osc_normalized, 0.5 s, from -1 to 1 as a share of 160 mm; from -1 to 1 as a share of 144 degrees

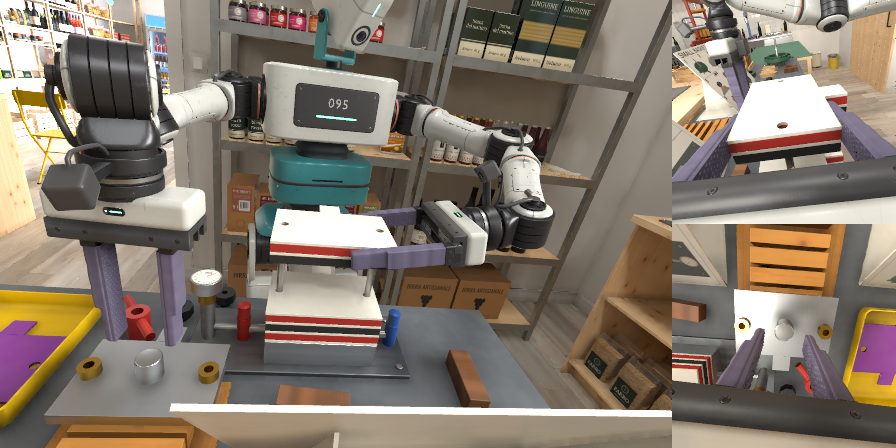R 616 -327 983, 0 0 -100, -26 -97 0, 52. L 545 -65 1058, -18 -97 -18, -98 18 0, 110. Base. Camera 955 -232 1265, -87 29 -39, 26 96 12

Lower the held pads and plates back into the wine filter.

[0.000, 0.000, 0.000, 0.000, 0.000, 0.000, 0.19, -0.007, 0.002, -0.059, -0.004, 0.003, 0.000, -0.56, 0.000, 0.000, 0.000]
